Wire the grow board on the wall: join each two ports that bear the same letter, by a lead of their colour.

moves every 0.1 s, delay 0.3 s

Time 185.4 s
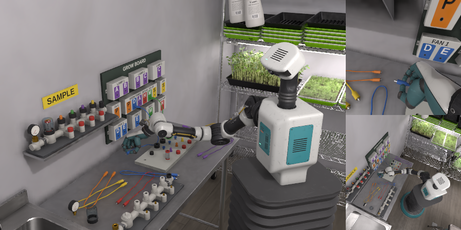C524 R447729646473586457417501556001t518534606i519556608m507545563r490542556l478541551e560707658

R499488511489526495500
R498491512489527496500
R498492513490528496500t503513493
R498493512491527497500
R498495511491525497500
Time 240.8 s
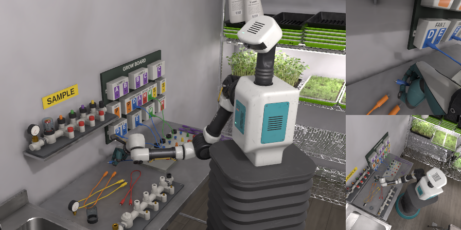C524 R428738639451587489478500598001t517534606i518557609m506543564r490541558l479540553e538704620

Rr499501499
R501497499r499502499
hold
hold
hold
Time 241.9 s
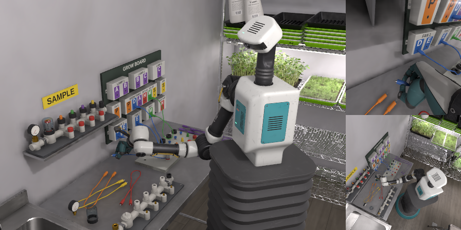C524 R433728637449585489483503599001t517534606i518556608m506545563r490543556l478542551e540704621

R524465514491526511500t503514492i498488492
R524461521493525512500t504517490i498486491
R523458526496523512500t504519488i500484489
R520458529498521512500t504521487i503482488
R516463535500517511500t504523485i504480486
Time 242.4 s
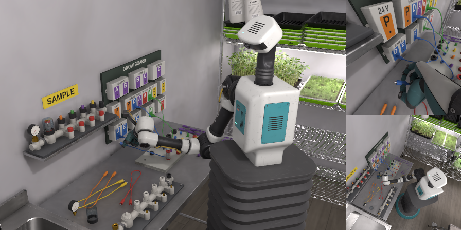C524 R443713642434575499521520596001t516534607i521555608m506545563r490543556l478542551e542704623

R511473541502514508500t505525483i505478484
R504490547503508500500t504521486i504481487l500500499
R497509547501503493500t504517490i503485491m500501499r500501498l500501499
R493526539497502486500t503513493i502489494
R493536526493502482500t503515491i503487492r500501500
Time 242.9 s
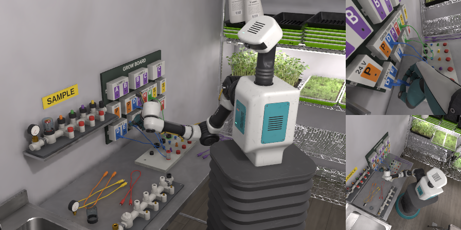C524 R450696661424562521545527585000t517535606i519556608m506545562r490543556l478542551e543698642

R494538511492501483500t502517490i503485490m500499500r500500501
R496534501493500487500t503520488i504483488m500499501
R499525497t503522486i505481486l501499501
R500515498499500498500t502518489i503484490
R501506499t502514492i503488493m500501499r500500499l500500499
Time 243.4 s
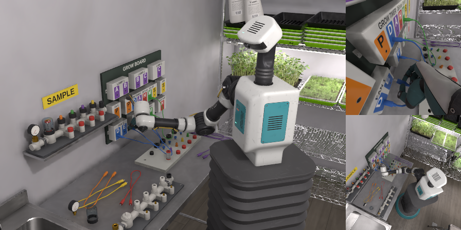C524 R448713676443580516554522582001t518535606i519556608m506545562r490544555l478543550e539690652

R501500500t501512493i502489494l500501500
hold
Rm500499501l501500501
hold
hold
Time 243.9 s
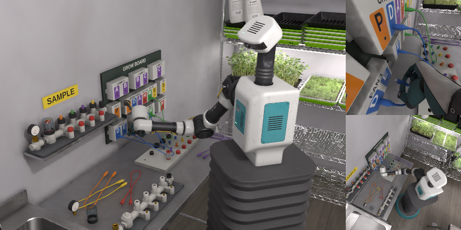C524 R448719676446583515554521581001t518535606i519556608m506546561r490544555l478542550e538692648

R500500499
R499501500500499500500
R497503502
R495504503
R494504503
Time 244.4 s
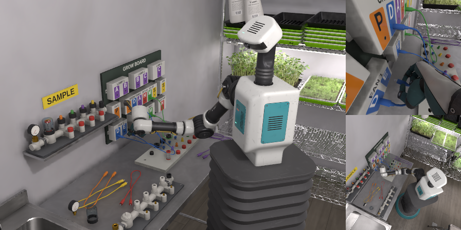C524 R448719676446583515554521581001t518535606i519556608m506545562r490544555l478542551e538692648

R493502503500499500500
R494500503
R495499503
R496498501
R498497499
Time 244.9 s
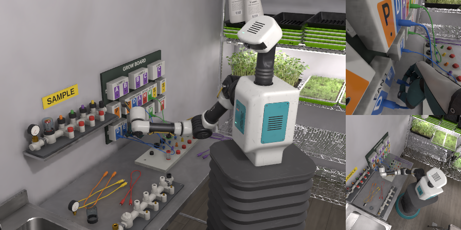C524 R444722678446583513553521582001t518535606i519556608m506545562r490544555l478542551e536692647

R499495499t503515492i503487492r500500501
R499495499t503517490i503484490
R499495500t503520488i504482488
R499495500t504522486i505481486
R499495499t504524484i505479484
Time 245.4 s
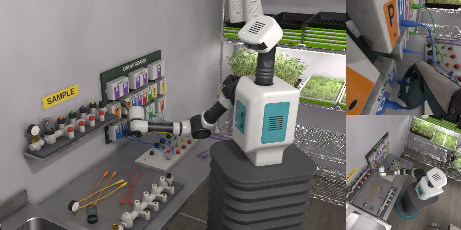C524 R443721679446583514553521582001t518535606i519556608m506545562r490544556l478542551e535692646

R500496499t504522486i504481487
R500495499t504524484i505479485
R501494500t504524483i505478484
R501494500
R500494501
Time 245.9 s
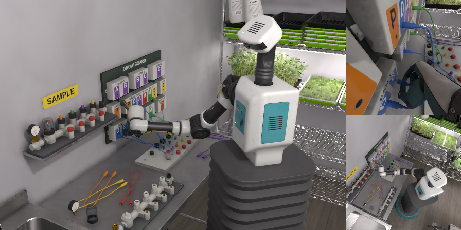C524 R443720679446583513553521582000t517535606i519556608m506545562r490544556l478542551e534691646

R500494501
R500494501
Rt505525483i506476482
R499496501
R498496501
